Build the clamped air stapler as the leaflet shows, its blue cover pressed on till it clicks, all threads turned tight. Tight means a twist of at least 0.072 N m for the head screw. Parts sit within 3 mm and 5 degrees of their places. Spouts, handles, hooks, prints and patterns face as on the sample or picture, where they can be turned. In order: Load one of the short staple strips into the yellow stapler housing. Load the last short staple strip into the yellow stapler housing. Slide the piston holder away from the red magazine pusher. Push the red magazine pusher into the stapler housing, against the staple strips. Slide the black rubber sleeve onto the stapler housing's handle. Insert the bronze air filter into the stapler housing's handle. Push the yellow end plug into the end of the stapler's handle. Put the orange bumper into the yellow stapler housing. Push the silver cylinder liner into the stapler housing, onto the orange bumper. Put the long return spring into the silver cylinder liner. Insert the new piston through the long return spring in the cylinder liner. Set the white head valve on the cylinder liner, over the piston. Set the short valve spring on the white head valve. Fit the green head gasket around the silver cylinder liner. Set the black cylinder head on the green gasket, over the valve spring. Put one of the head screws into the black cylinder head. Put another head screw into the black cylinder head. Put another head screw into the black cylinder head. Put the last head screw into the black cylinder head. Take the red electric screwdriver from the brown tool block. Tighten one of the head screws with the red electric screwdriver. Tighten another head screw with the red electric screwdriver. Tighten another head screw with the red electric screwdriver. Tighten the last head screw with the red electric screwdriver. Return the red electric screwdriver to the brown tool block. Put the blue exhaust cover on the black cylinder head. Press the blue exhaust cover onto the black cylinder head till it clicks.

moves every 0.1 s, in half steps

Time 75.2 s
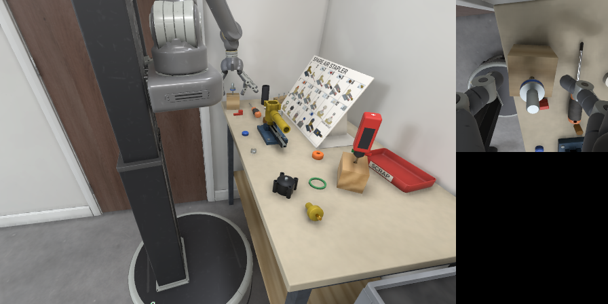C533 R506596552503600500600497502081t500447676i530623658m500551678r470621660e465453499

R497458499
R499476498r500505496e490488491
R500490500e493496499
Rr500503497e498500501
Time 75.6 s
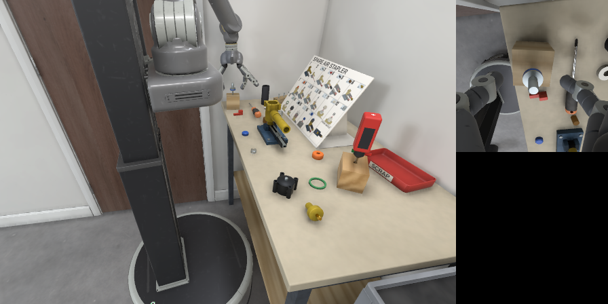C533 R505590552503600500600497502081t500447676i530623658m500551678r470624657e463450496

hold
hold
R501500493501506502500t500507496m500493496
R503500486501514502500t500512489m500488489
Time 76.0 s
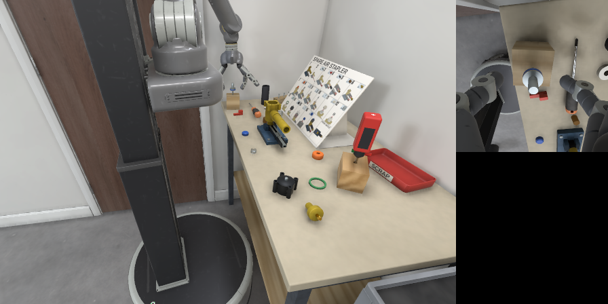C533 R506590552503600500600497501081t500447676i530623658m500551678r470625657e463450496

R506500478501522504500t500512487m500488487
R506500472500528506500t500513485m500488486
R506500467500532504500t500510490m500489491
R506498467500536504500m500490495
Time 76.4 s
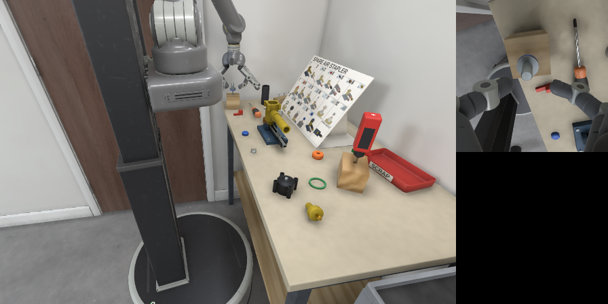C533 R507590546499600500598501479045t500464660i530623658m500532661r470625656e464448495

R506500465499536507500
R507500465499536507500t500502500m500495500
R508500467498536505500t500503501m500495500
R507500469496536506500t500505502
